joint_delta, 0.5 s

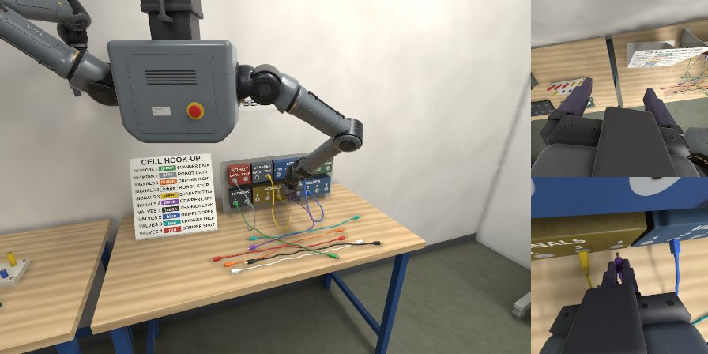R joints 13 63 -63 99 -2 -35 55, 430 -371 84, 57 -2 -82, 33 -91 25, 13. L joints 38 137 -12 135 -77 47 123, 243 438 623, 10 -1 -99, 2 -100 2, 94. Torso joints 641. Base. Camera -850 -263 714, 93 2 -38, 2 -100 0

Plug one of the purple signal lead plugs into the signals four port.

R517481508486472490502487 L499500500499500500499500 B500500500
